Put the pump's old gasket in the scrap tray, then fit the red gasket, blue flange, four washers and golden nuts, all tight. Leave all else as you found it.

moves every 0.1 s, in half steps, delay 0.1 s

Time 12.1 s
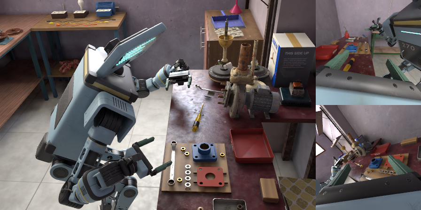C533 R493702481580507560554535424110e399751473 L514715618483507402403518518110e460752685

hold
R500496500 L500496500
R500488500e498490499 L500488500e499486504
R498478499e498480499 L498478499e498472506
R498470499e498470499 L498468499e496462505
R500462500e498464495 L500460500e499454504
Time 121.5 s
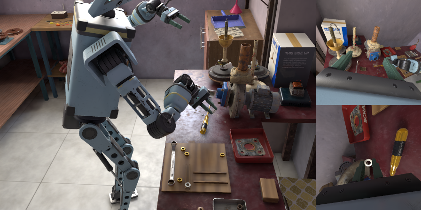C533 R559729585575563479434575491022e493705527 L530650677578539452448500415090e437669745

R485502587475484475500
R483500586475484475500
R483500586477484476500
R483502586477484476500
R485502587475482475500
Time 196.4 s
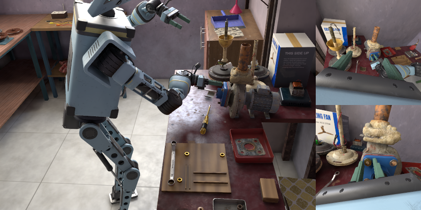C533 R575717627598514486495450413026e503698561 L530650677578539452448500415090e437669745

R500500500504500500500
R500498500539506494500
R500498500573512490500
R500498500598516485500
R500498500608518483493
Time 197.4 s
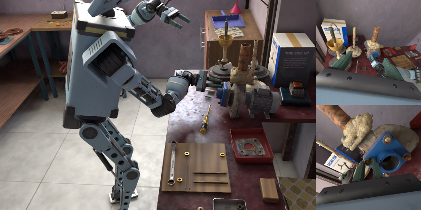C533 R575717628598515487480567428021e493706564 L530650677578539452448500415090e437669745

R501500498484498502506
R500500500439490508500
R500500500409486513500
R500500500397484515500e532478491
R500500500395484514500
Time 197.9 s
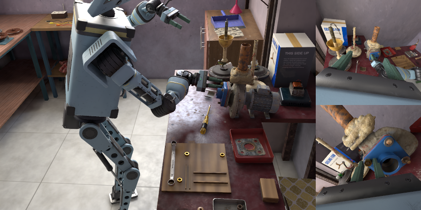C533 R576717628598515486483522404027e497703562 L530650677578539452448500415090e437669745

R501500498404486514500
R498500499440490511500
R500500500479496505500
R500500500
R500500500500500500473
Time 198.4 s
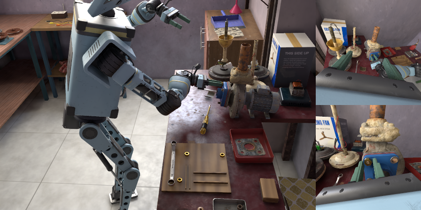C533 R576717627598515486490475404027e501701561 L530650677578539452448500415090e437669745

hold
hold
hold
hold
hold
R501500498519504497504
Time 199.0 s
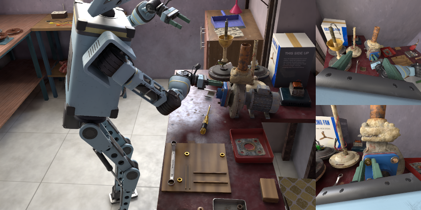C533 R575717627598515487491475404021e501701561 L530650677578539452448500415090e437669745

R501500498543508494500
R501500498568512491500
R501500498582514487500
R501500498566512490500
R501500498536506495510
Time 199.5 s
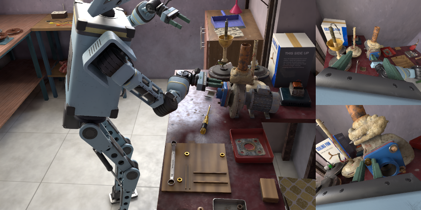C533 R576717628598514486483530406021e496704563 L530650677578539452448500415090e437669745

R501500498509502499506
R498502499486498503500
R500500500448492507500e521486495
R500498500418488513500
R501500498422488512500
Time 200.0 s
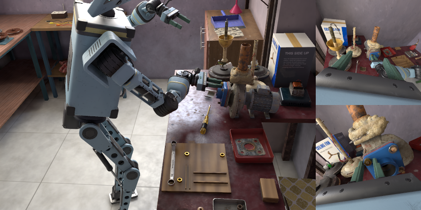C533 R576717627598514486486500401027e499702562 L530650677578539452448500415090e437669745

R500500500447490509500
R500500500473496504500
hold
hold
R500500500500500500473
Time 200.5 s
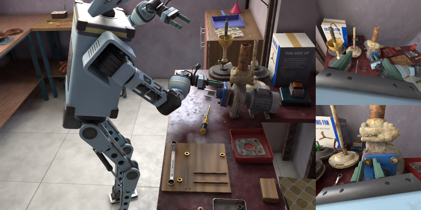C533 R576717627598515486490475404027e501701561 L530650677578539452448500415090e437669745

hold
hold
hold
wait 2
R500498500527504496500
R500498500558510491500
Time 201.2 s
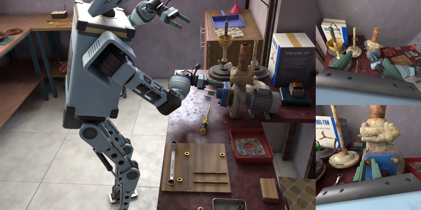C533 R576717627598515486490477403018e500701561 L530650677578539452448500415090e437669745

R500500500580514489500
R500500500589514486500
R501500498578512488500
R501500498561510492500
R501500498548510493500
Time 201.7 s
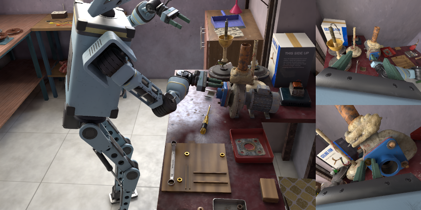C533 R576717628598515487481546413018e494706563 L530650677578539452448500415090e437669745

R501500498541508495500
R501500498536506495500
R501500498536506495500e497502503
R501500498536508495500
R501500498536508495500
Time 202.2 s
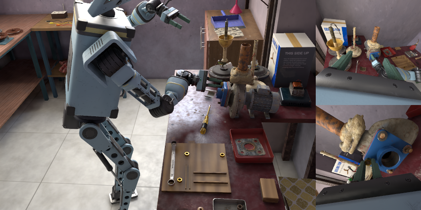C533 R576717628598515486480578440018e492707564 L530650677578539452448500415090e437669745

R501500498536506495500
R501500498536506495500
R501500498535506494500
R501500498532506495500
hold
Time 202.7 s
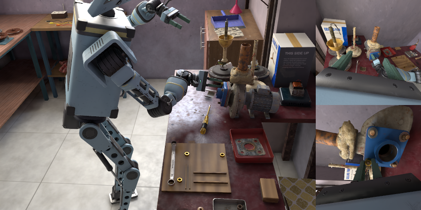C533 R576717628598514486482592467019e490708565 L530650677578539452448500415090e437669745

R500500500509502499500
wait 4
R500502500
hold
hold
R500502500502500501510
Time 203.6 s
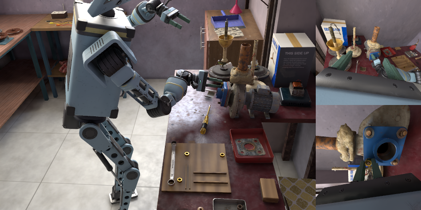C533 R576717628598514486482593469019e489708565 L530650677578539452448500415090e437669745

R500502500502500501508
hold
hold
R500500500
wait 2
R500500500484498502500
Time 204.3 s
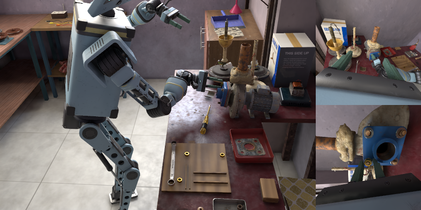C533 R576717628598515486482594470027e489708565 L530650677578539452448500415090e437669745

R500500500470496505473
R500500500477496504500
R500500500491498501500
hold
hold
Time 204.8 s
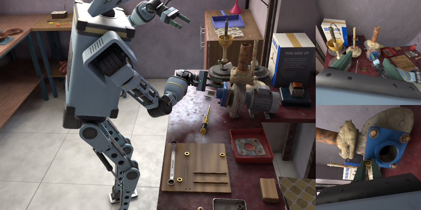C533 R576717628598515486481588456018e490708565 L530650677578539452448500415090e437669745

hold
R500502500507502498500
R500502500515502500500
R500502500520502499500
R500502500520504497500
R501502498516504498500
hold
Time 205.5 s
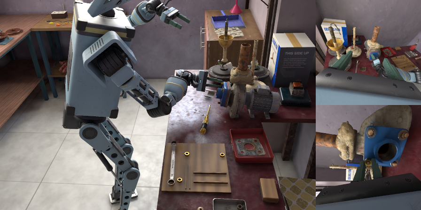C533 R576717628598514486482592466019e489708565 L530650677578539452448500415090e437669745

hold
R499502497504500501510
R499502497504500501508
hold
hold
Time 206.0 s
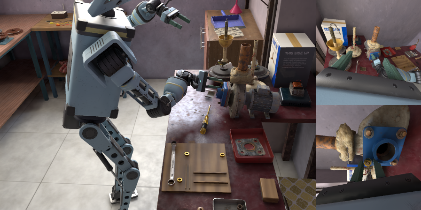C533 R576717627598515487481593468027e489709565 L530650677578539452448500415090e437669745

hold
hold
hold
R477494504
R452490507
R436488505
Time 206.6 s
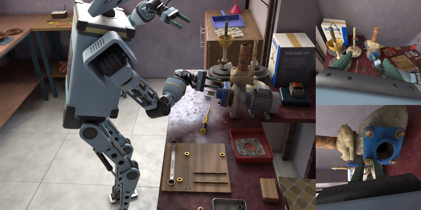C533 R569716628598516487481593468027e487710565 L530650677578539452448500415090e437669745

R435490496500500504497e477518482
R448506464501500513500
R465524432504498523500
R479536408505496530500
R486540400505496532500
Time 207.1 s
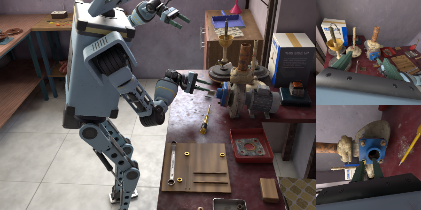C533 R558720616594531489467590470024e480716550 L530650677578539452448500415090e437669745

R487540396504496534500
R487540396503496536500e485494402
R483536396505496536500e487486402
R477532396504496538500
R471528398502494538500
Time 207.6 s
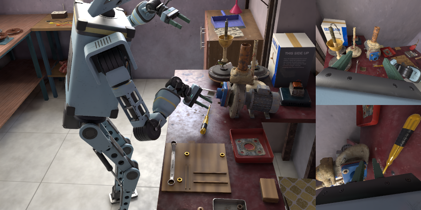C533 R554730588579561495440575471024e475714524 L530650677578539452448500415090e437669745

R467520403500494537500
R462514405500494539500
R457510408500494539500
R454506411500494539500
R453502412500494539500
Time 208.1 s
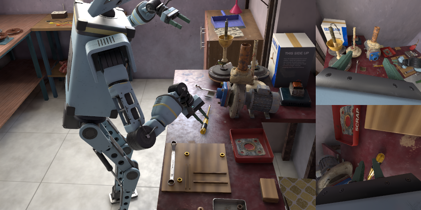C533 R543733562554584499420550467024e470703501 L530650677578539452448500415090e437669745

R450498414500494539500
R448496415500494539500
R446494414500494539500
R445492416498494538500
R444494418498494538500
